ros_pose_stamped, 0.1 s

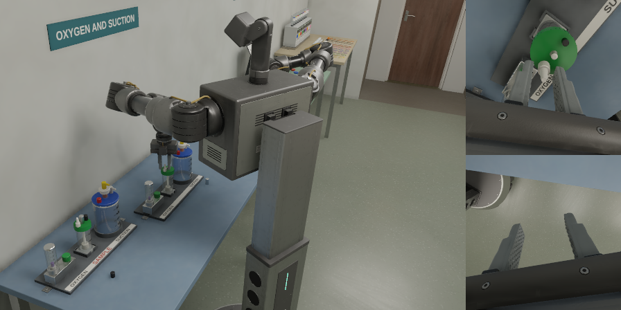R 359 -399 284, 0 0 -100, 75 -66 0, 52. L 505 67 162, 0 0 -100, -67 -74 0, 26. Base. Camera -844 939 1052, 65 -61 -46, -67 -74 6
right_pose: {position: {x: 0.3587, y: -0.3992, z: 0.2837}, orientation: {x: -0.912, y: -0.410, z: 0.002, w: 0.001}}
right_gripper: {position: 0.0521}
left_pose: {position: {x: 0.5054, y: 0.0670, z: 0.1617}, orientation: {x: 0.933, y: -0.361, z: 0.002, w: 0.000}}
left_gripper: {position: 0.0260}
base: {forward: 0.0000, left: 0.0000, turn_left: 0.000}

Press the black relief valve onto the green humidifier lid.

right_pose: {position: {x: 0.3585, y: -0.3992, z: 0.2836}, orientation: {x: -0.912, y: -0.410, z: 0.002, w: 0.000}}
left_pose: {position: {x: 0.5042, y: 0.0682, z: 0.1826}, orientation: {x: 0.933, y: -0.361, z: 0.001, w: 0.000}}
